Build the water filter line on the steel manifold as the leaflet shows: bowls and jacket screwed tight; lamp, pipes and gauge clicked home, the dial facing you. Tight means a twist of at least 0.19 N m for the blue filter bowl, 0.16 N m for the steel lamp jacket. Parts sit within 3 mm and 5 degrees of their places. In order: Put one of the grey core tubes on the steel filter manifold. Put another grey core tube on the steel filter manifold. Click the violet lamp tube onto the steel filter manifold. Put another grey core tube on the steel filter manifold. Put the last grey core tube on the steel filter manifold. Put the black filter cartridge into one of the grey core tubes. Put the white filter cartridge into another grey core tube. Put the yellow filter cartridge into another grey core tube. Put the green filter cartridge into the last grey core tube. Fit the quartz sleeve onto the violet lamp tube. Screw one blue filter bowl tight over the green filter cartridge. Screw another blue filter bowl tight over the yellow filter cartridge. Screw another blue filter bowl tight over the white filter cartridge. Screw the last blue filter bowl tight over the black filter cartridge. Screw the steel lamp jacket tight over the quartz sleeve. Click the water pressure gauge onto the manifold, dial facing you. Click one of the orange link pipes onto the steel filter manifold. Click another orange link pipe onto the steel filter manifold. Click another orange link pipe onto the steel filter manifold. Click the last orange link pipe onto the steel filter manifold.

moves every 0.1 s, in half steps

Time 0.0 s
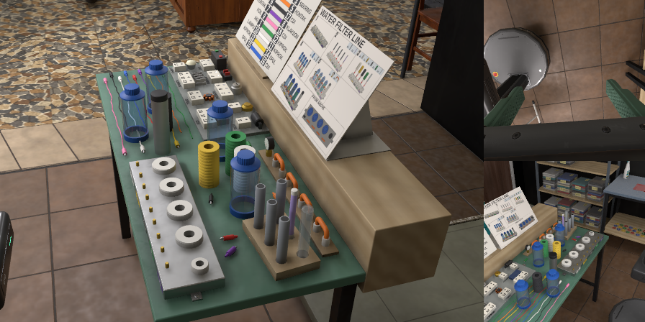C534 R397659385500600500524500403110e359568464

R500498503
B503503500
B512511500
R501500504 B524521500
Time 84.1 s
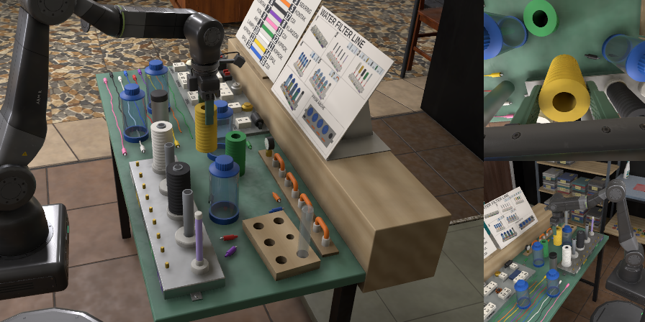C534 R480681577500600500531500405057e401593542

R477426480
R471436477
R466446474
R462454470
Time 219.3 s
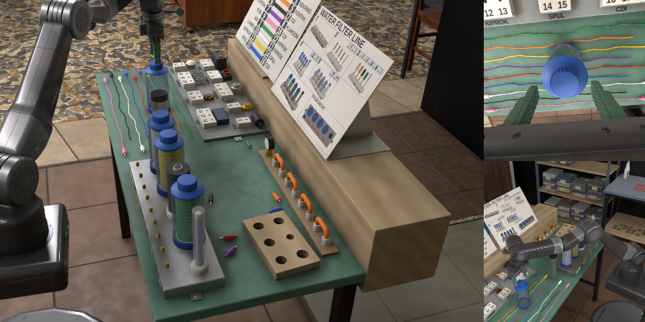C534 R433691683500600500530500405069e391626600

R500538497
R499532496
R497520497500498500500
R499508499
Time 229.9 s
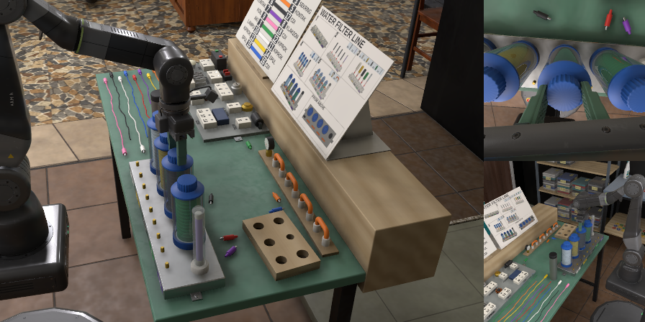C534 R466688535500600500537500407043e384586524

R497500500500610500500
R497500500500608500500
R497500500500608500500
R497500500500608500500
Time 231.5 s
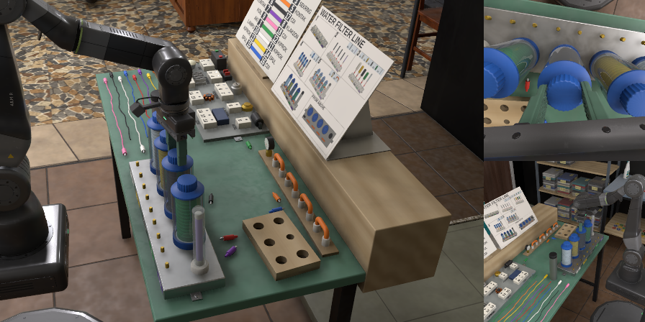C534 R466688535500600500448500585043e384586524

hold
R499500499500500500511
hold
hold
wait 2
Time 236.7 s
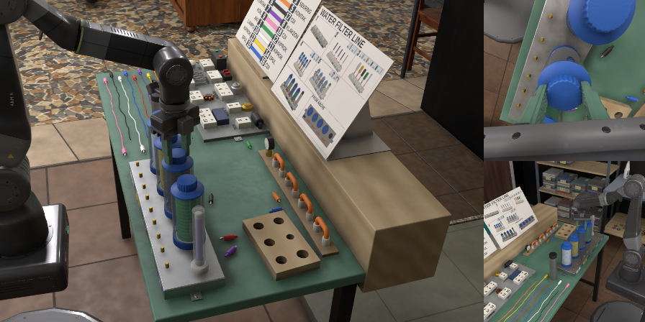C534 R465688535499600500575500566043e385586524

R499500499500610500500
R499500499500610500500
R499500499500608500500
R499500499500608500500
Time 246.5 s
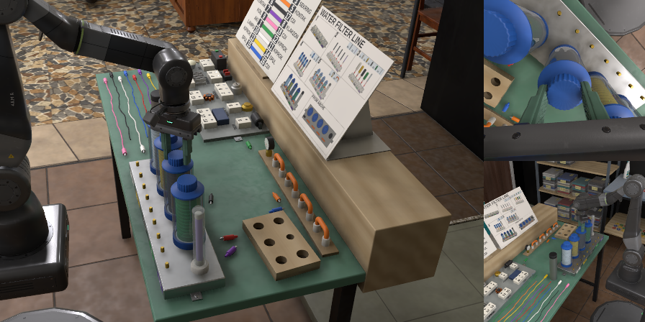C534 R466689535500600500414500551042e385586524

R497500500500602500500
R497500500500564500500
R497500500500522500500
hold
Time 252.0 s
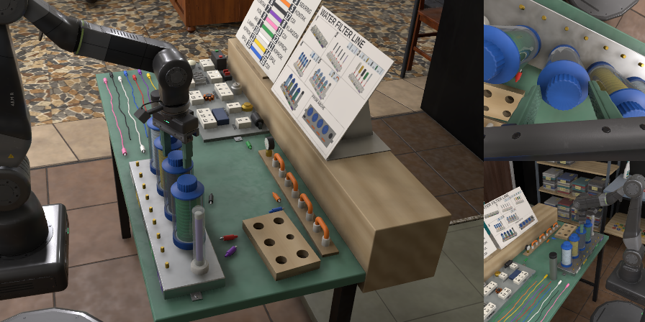C534 R465689535500600500427500568062e385586524

hold
hold
R500486500
R500472500500500500510
R497464503
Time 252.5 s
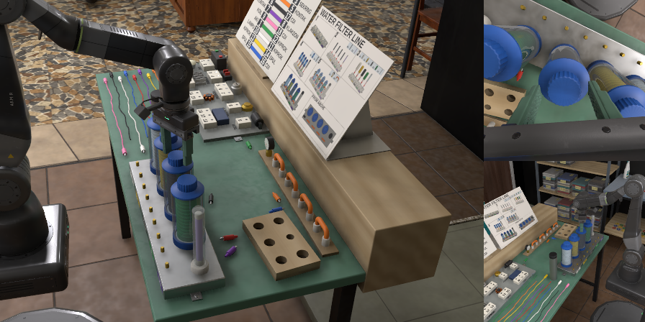C534 R466686535500600500427500569062e384586524

R495462513500498500500
R490470531500490500500
R486480550500478500500
R484488563500460500500
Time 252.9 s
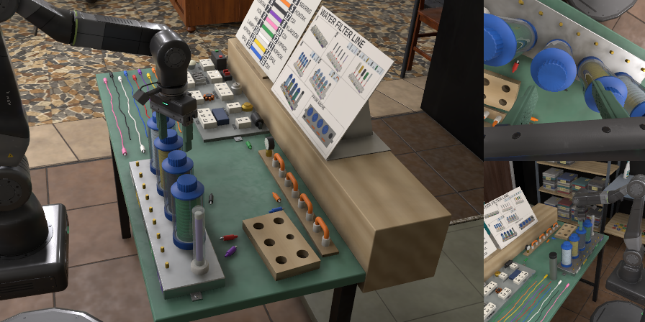C534 R464680541500600500422500562072e380586524

R483494570500444500500
R481498571500436500500
R480498570500434500500
R481496568501432501500
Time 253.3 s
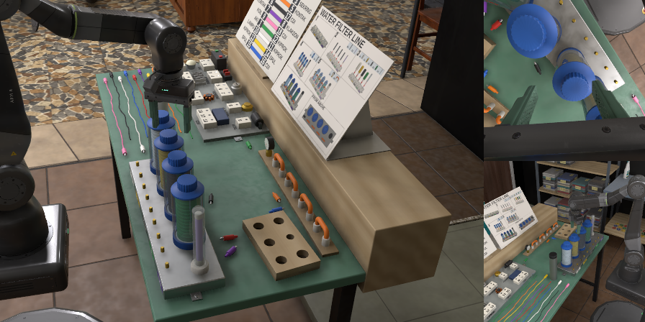C534 R460679557501600499402501520072e380586526

R483496570501432501500
R483498570501434499500
R481498568501434499500
R481496568501434501500
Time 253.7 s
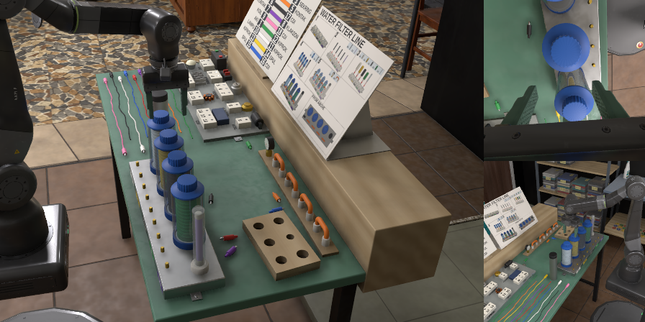C534 R456679573501600499405501469072e380586530

R481496568501434501500
R483498567500434500500
R483496567500434500500
R481496568501434501500
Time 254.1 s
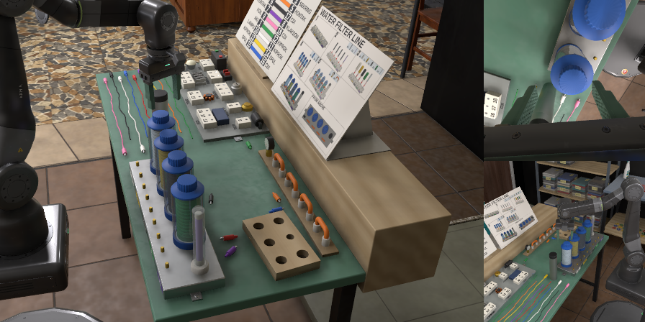C534 R452678588501600499432500426072e382587536

R481498568501432501500
R481498568500432500500
R483496567501434499500
R483496567503442500500
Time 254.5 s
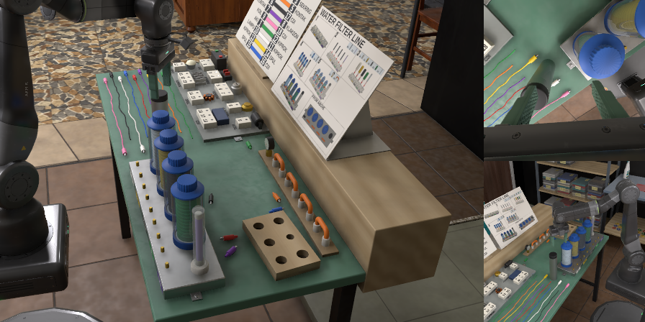C534 R448678603501600500478500402072e384589543

R483498564501452501500
R485504554500466500500
R490510542500482500500
R493514525
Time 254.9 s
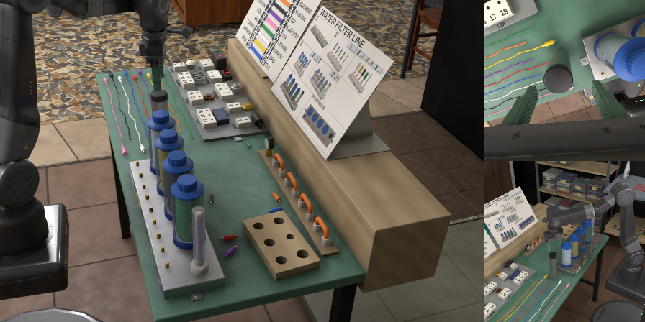C534 R445679616501600500505500400072e386591550

R497516511501498501500
R499508501
hold
hold
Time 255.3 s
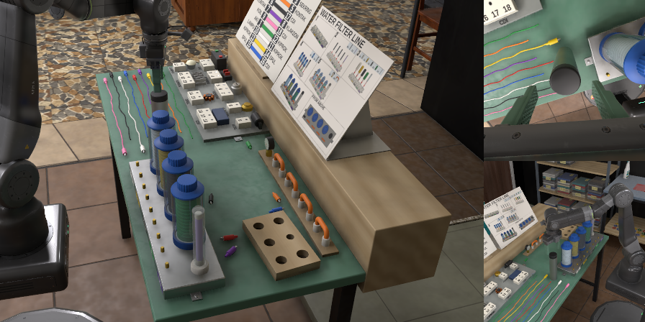C534 R444681618500600500506500400072e386592552

hold
hold
hold
R499498496
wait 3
R500510497
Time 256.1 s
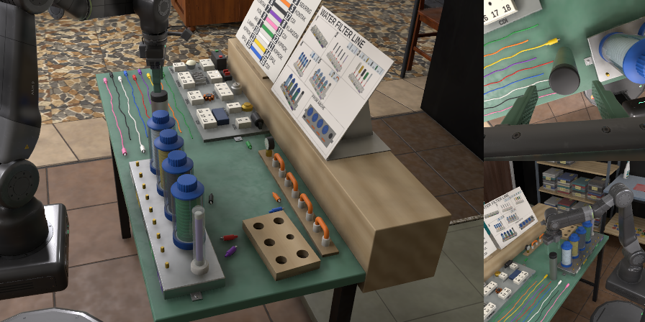C534 R444681617500600500505500400072e386592551

R500522497
R499534499
R497540497
R499540499
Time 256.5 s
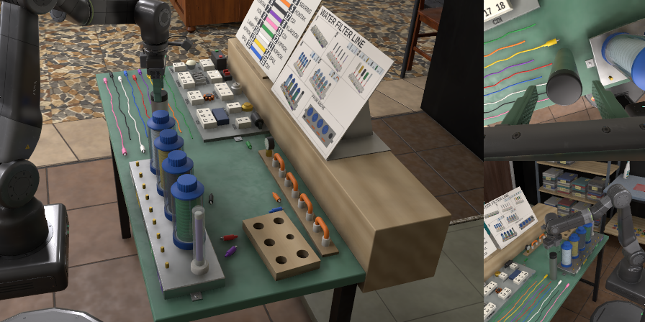C534 R444689617500600500505500400072e388593554

R500532497
R500524497
R499518496
R499508499
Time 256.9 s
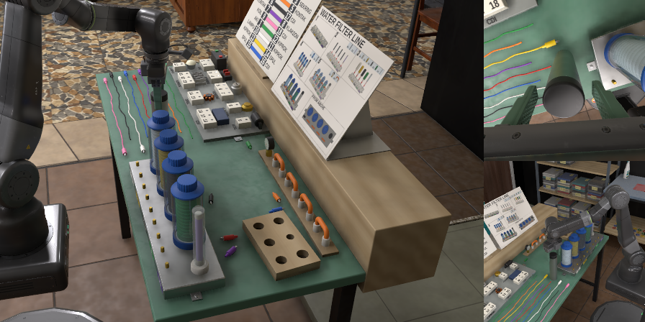C534 R444694617500600500505500400072e389594556

R499500499
hold
R500498497499500499469
hold
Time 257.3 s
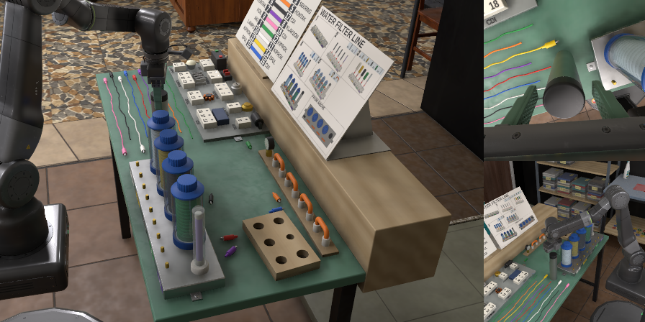C534 R444694617500600500505499400072e389594556

R499498499
hold
hold
hold
R500498497503500500492
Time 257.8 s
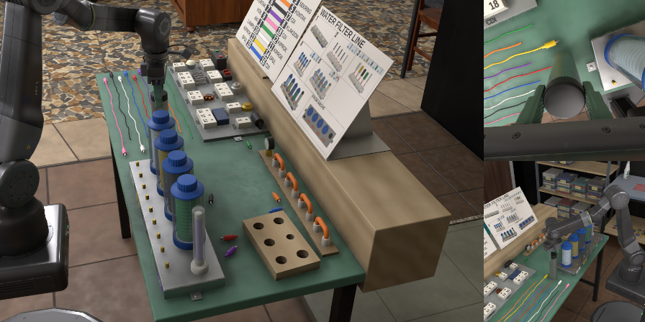C534 R444694617501600500505500400048e389594556

hold
R499498499
hold
hold
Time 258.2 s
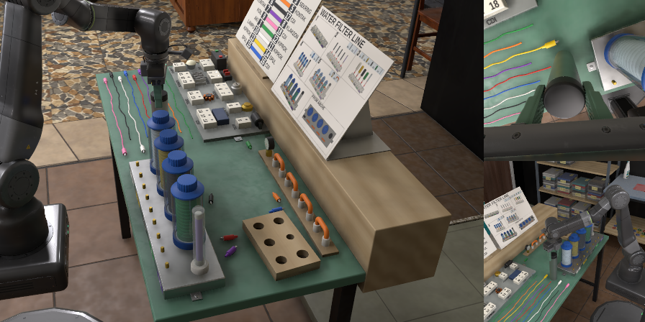C534 R444694617501600500505500400048e389594556

R499482499500500500490
R499464499
R500440497501496499500
R500420497500492500500
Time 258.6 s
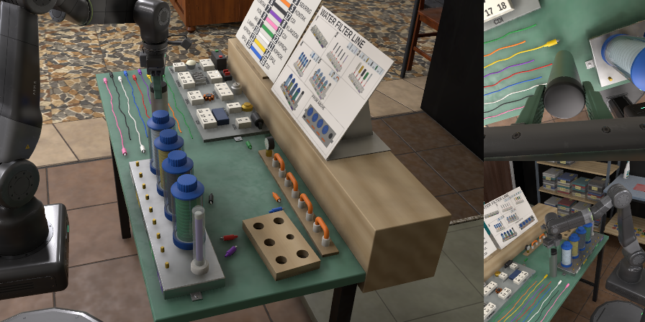C534 R444685617501600500508500400048e387593553

R500400497500482500500
R499392499500472500500
R497390497501462499500
R499394499500456500500
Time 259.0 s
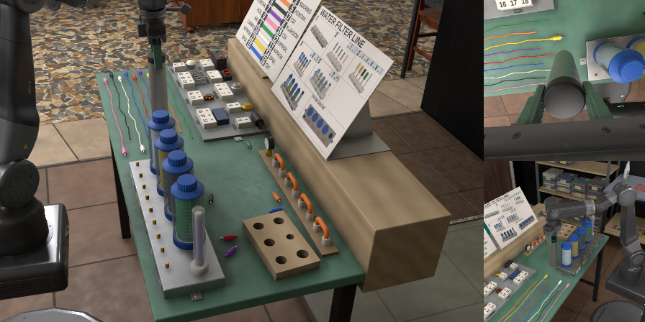C534 R444662617501600500531500405048e384590548

R500402497500456500500
R502414496501458501500
R503426486501464501500
R505438476500468500500
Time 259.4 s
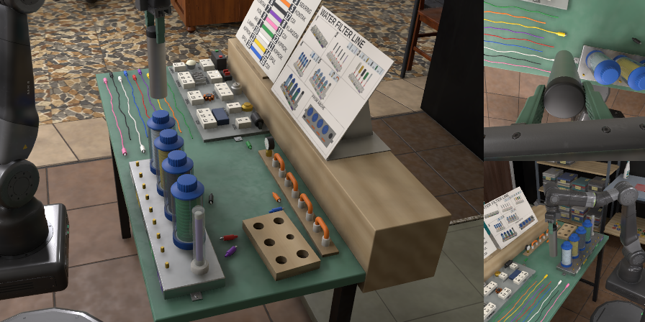C534 R445644616500600500558500418048e384590546

R507450464501470499500
R511462452501470499500
R516474440500468500500
R517486430500464500500
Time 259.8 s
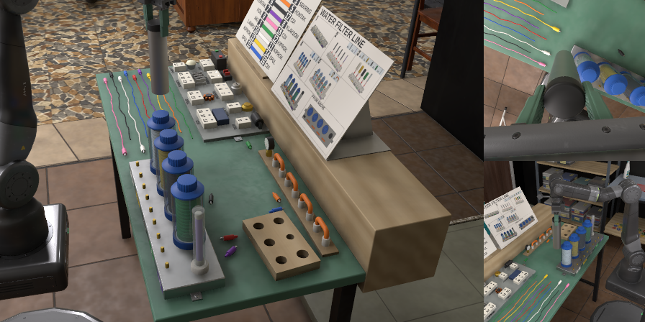C534 R448637605500600501576501435048e382588541

R521494413500456500500
R526496398499450499500
R529494392499448499500
R528494394500448500500
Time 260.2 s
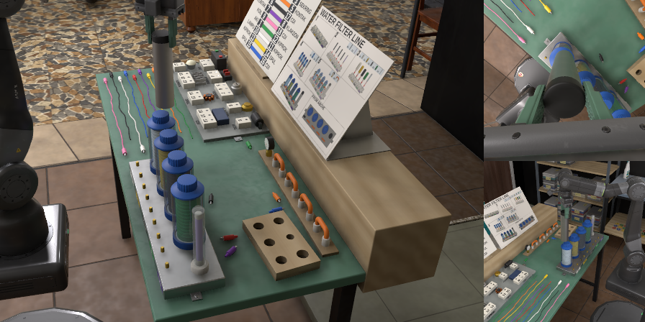C534 R454637583500600501595501468048e379586531

R528496394500446500500
R529498392499446499500
R529496392499446499500
R529496392499446499500
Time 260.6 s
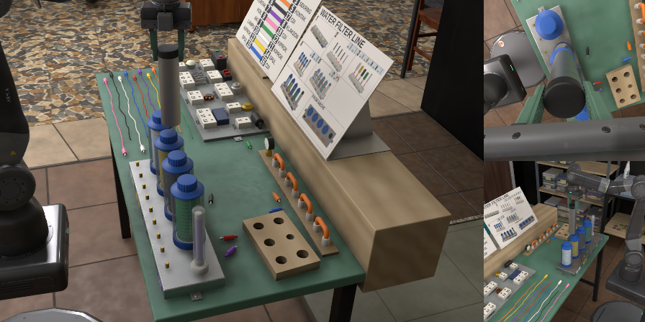C534 R460637560499600501600501509048e376585525

R529496392499446499500
R529496392500446500500
R529496392500446500500
R529498392499446499500
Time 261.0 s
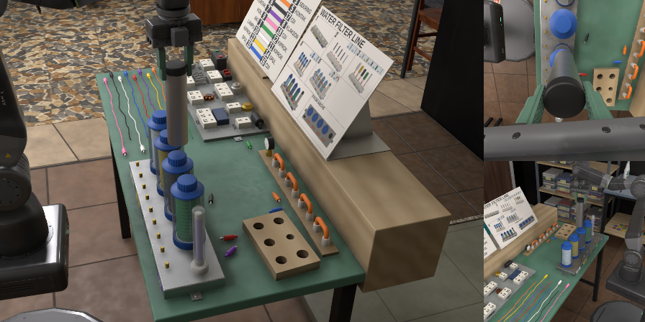C534 R467636536499600502587500549048e376585522

R529498392499446499500
R529496392499448499500
R529496392499448499500
R529496392499448499500
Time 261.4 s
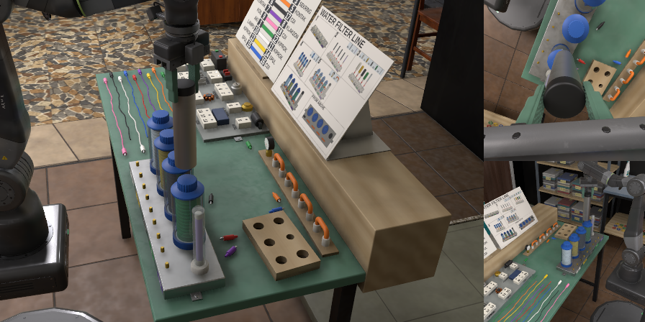C534 R474636513499600501561499579048e381586520

R529496398499454499500
R526498404499464501500
R522498415499476501500
R520498427499484499500
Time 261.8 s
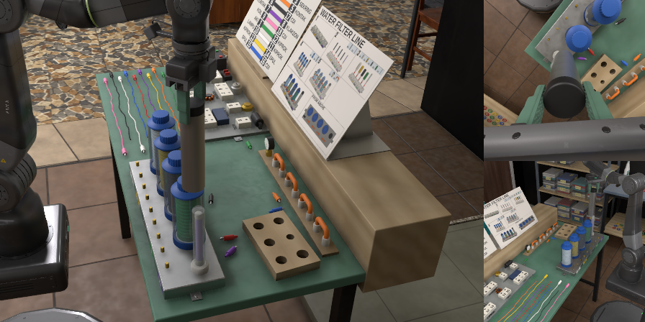C534 R480636493499600501540500592048e391587517

R515504443499492499500
R510512458
R504518478500498500500
R499518493
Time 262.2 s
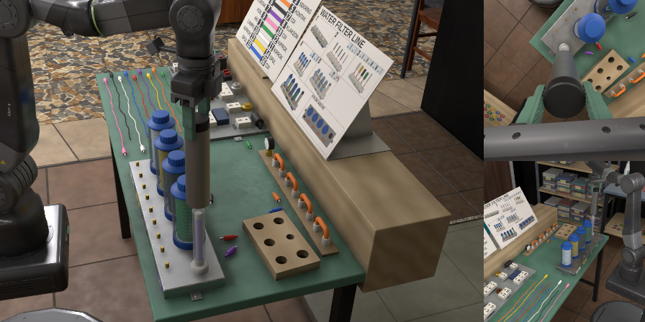C534 R482639485499600501537500593048e395589514

R497510500
R499500501
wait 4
R497496503
R497496506
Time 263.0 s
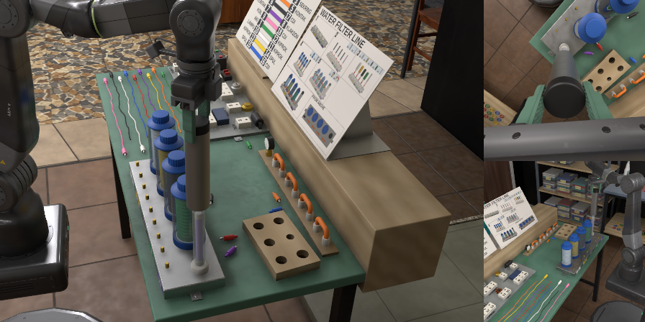C534 R482640485499600501537500593048e395589514

hold
hold
hold
R497508500
R496518501499500499500
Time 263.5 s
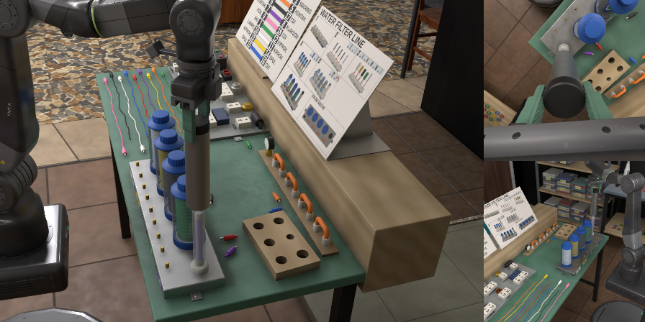C534 R482641485499600501537500593048e395589514

R496526501
R496534501
R497552500
R499566501
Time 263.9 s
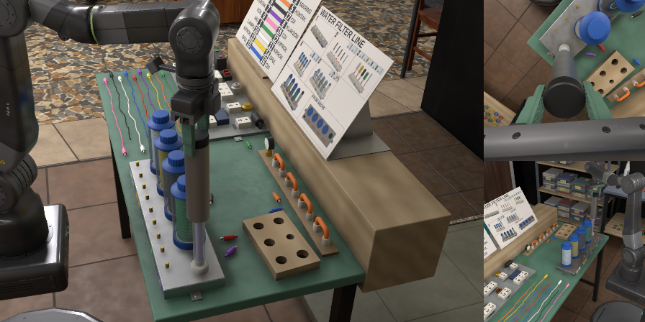C534 R482650485500600500537500593048e394588514

R499576501
R497578503
R496576501
R497572500
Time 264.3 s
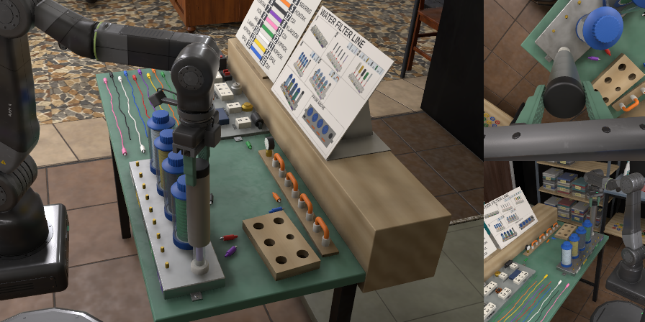C534 R482668486500600500537500593048e396589514

R497562500
R499548501
R499536501
R499528501
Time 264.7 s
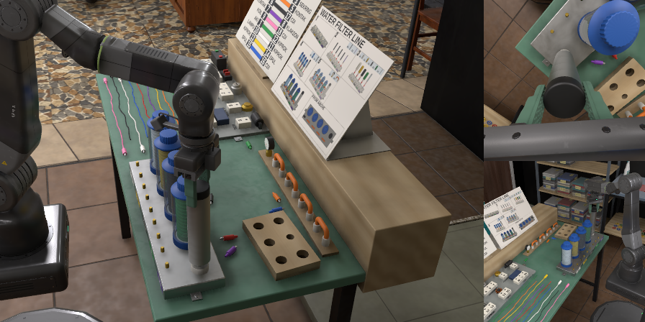C534 R482680485500600500537500593048e399590514

R496520501
R496516501
R499512501
R499510501
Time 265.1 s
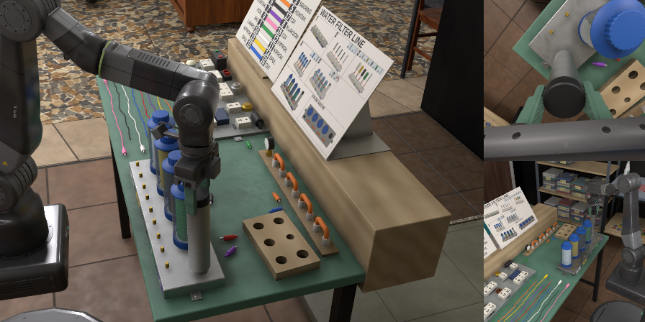C534 R482684485500600500537500593048e401590513

R497506500
hold
hold
R499502501500546500500
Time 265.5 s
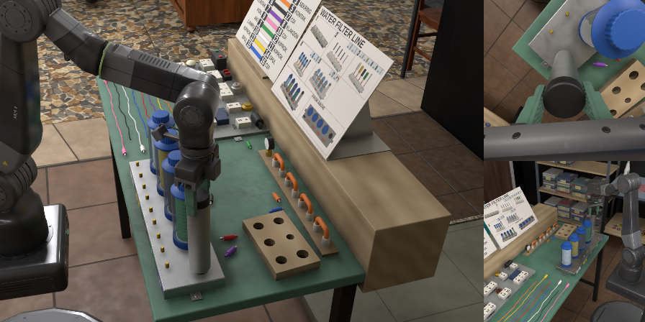C534 R482685485500600500541500591048e401590513

R499502501500594500500
R499502501500610500500
R499502501500610500500
R499502501500610500500
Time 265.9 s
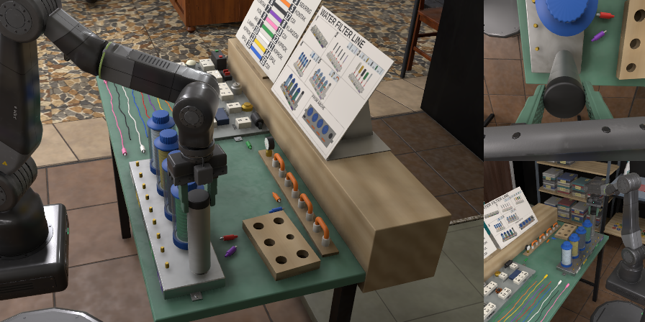C534 R482685485500600500595500532048e401590513

R499502501500610500500
R499502501500610500500
R499502501500610500500
R499502501500610500500
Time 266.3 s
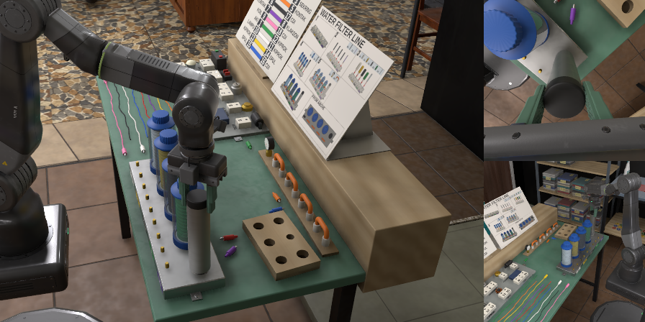C534 R482685485500600500588500452048e401590513

R499502501500610500500
R499502501500610500500
R499502501500610500500
R499502501500610500500
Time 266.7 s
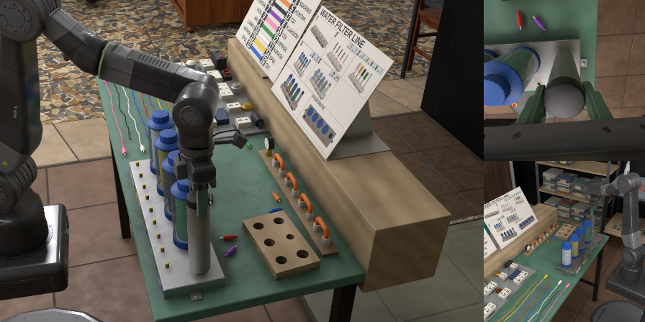C534 R482685485500600500523500403048e401590513

R499502501500610500500
R499502501500612500500
R499502501500612500500
R499502501500610500500
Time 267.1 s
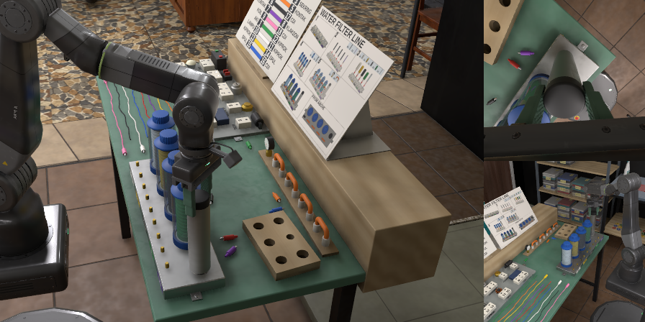C534 R482685485500600500443500418048e401590513

R499502501500610500500
R499500501500610500500
R499500501500610500500
R497500503500610500500
